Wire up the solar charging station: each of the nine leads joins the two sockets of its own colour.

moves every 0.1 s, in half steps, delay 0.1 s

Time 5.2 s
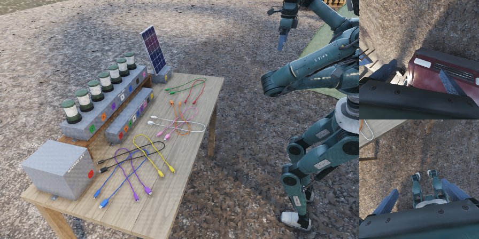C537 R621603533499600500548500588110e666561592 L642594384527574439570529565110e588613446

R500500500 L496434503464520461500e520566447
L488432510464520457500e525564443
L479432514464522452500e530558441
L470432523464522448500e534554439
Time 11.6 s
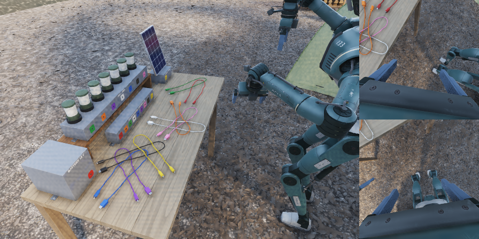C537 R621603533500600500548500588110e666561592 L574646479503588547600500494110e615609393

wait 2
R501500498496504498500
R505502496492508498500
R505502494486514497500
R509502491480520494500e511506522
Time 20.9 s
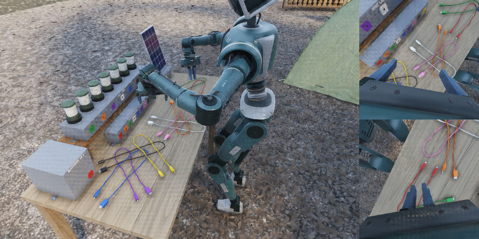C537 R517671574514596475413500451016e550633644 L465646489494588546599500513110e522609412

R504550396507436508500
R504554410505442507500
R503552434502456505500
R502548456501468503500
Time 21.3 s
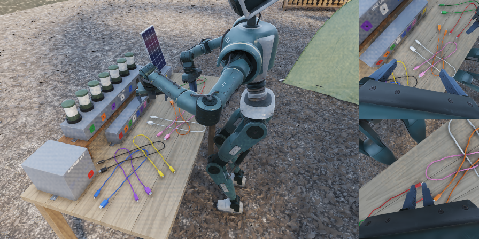C537 R518682554518598488443501418016e537638627 L465646489494588546599500513110e522609412

R500534478499482502500
R499522488499492502500
R500510496500498500500
hold
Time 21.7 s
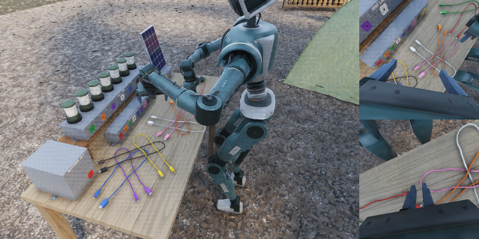C537 R518688549518598490453500412016e536640624 L465646489494588546599500513110e522609412

R500500500500500500500
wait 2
R499508502500498500500
R498518499
R496534498500496500500
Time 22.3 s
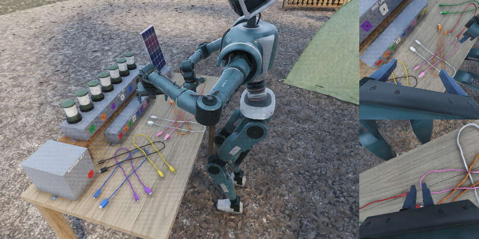C537 R518689549519598491454500411016e536641623 L465646489494588546599500513110e522609412

R497546496500494500500
R498548499
R498540499
R498526499499498502500
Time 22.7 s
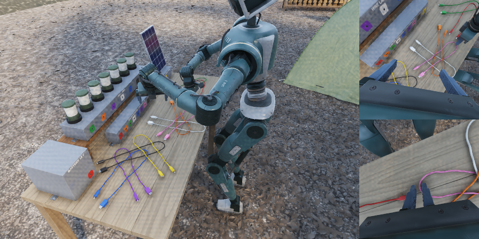C537 R517698549519598491457500410016e538644622 L465646489494588546599500513110e522609412

R501514498
R500504500500500500500
R500504500
hold
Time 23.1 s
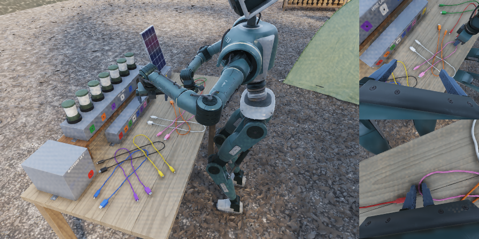C537 R517700549519598491457500410016e538644622 L465646489494588546599500513110e522609412

R500504500500500500484
hold
hold
hold
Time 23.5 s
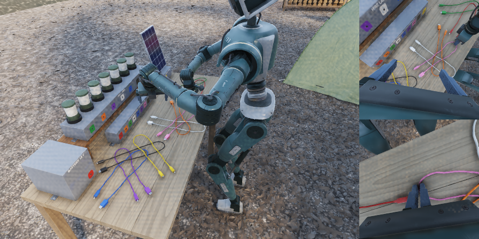C537 R517700549519598492457501410003e538644622 L465646489494588546599500513110e522609412

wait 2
R499498497
R499492497
R500472496
R500450496
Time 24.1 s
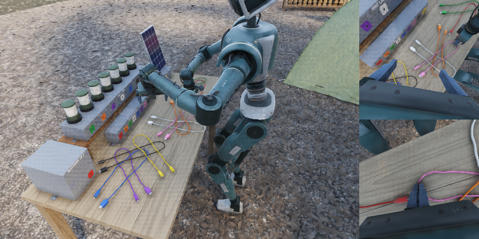C537 R517699549519598491457500410003e537644622 L465646489494588546599500513110e522609412

R496428494
R496414491
R497408489500498500500
R495406488e469454491
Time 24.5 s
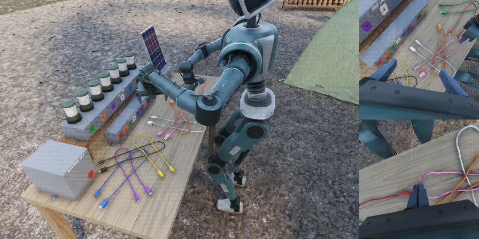C537 R516684547519598491457500410003e533637621 L465646489494588546599500513110e522609412

R493406483e461432489
R489408478e459424483
R485412472e461418475
R482414469e466426469
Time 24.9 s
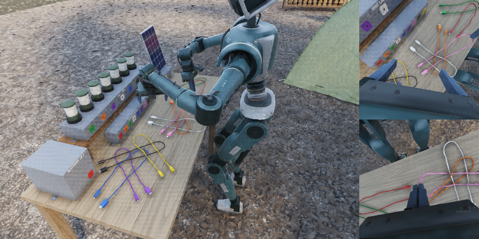C537 R514664543518598491458500409003e525622618 L465646489494588546599500513110e522609412

R483412464e470422467
R483414464e475422465
R480414465e480426460
R480414465e485418463 Le500504500
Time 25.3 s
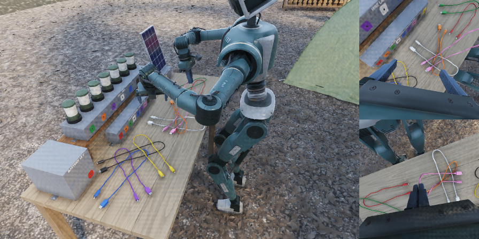C537 R510646536518598491458500409003e520607610 L465646489494588546599500513110e522608412

R482414466e490420463
R482414466e496418460
R484418469e500422460
R487428473e503440463
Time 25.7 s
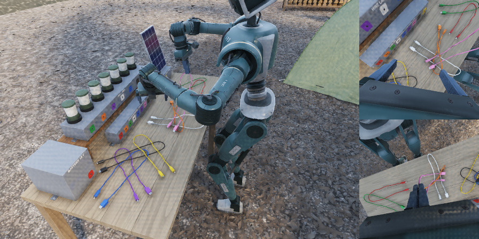C537 R506628529518598491458499409003e519590602 L465646489494588546599500513110e522609412

R490436479500500500500e506448471
R494448486e509448478
R496452491e511452483
R496454494e512456486
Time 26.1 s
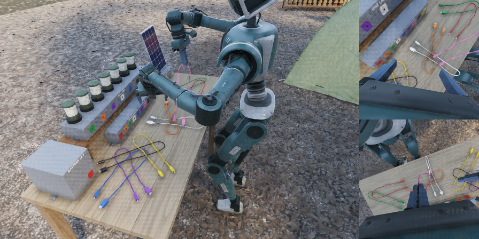C537 R504615525518598491458500409003e520579597 L465646489494588546599500513110e522609412

R498458495e514456487
R498466495e511466488
R498474495e505480489
R499484497
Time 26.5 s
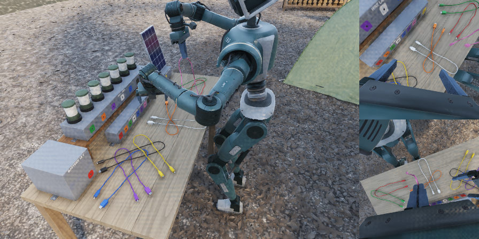C537 R504607523518598491458500409003e522572595 L465646489494588546599500513110e522609412

hold
R500498500
hold
hold
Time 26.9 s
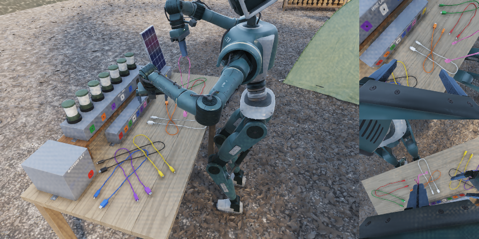C537 R504606523518598491458499409003e523572595 L465646489494588546599500513110e522609412

hold
hold
hold
hold
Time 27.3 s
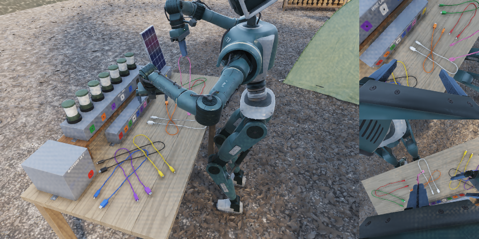C537 R504606523518598491458499409003e523572595 L465646489494588546599500513110e522609412

hold
hold
hold
hold
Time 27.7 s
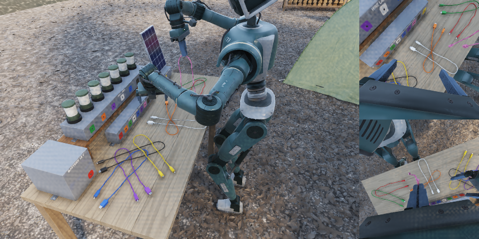C537 R504606523518598491458499409003e523572595 L465646489494588546599500513110e522609412

hold
hold
hold
hold
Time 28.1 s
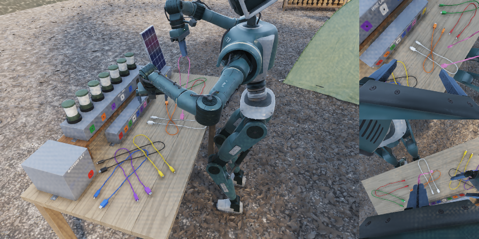C537 R504606523518598491458499409003e523572595 L465646489494588546599500513110e522609412

hold
hold
hold
hold
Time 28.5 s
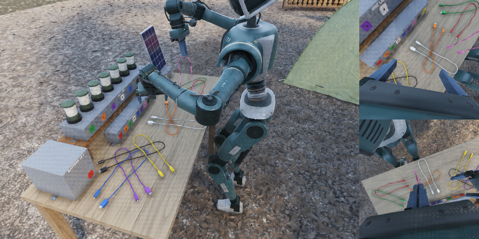C537 R504606523518598491458499409003e523572595 L465646489494588546599500513110e522609412

hold
hold
hold
hold
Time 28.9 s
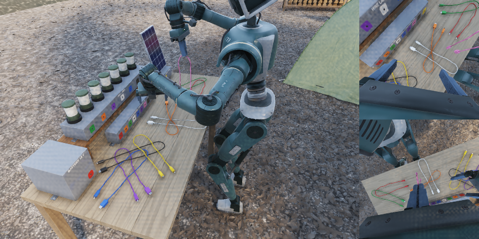C537 R504606523518598491458499409003e523572595 L465646489494588546599500513110e522609412

hold
hold
hold
hold
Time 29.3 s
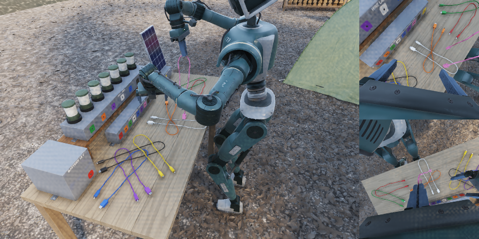C537 R504606523518598491458499409003e523572595 L465646489494588546599500513110e522609412

hold
hold
hold
hold
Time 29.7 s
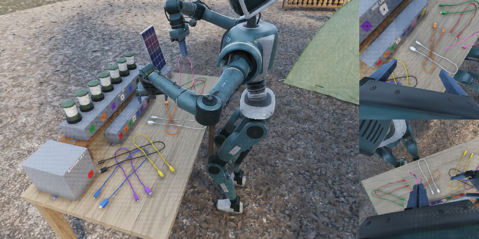C537 R504606523518598491458499409003e523572595 L465646489494588546599500513110e522609412

hold
hold
hold
hold
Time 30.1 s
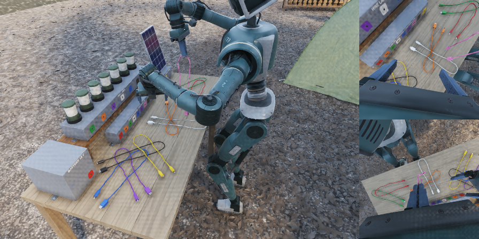C537 R504606523518598491458499409003e523572595 L465646489494588546599500513110e522609412

hold
hold
hold
hold
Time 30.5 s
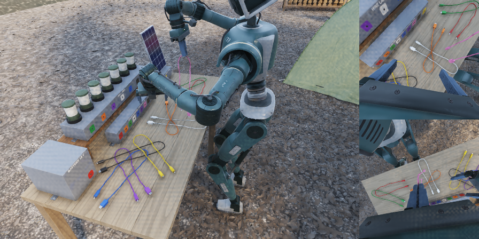C537 R504606523518598491458499409003e523572595 L465646489494588546599500513110e522609412

hold
hold
hold
hold
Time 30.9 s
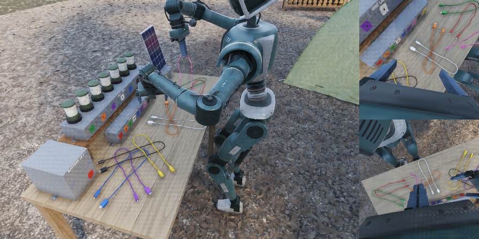C537 R504606523518598491458499409003e523572595 L465646489494588546599500513110e522609412

hold
hold
R504502500500498500500
R513504502
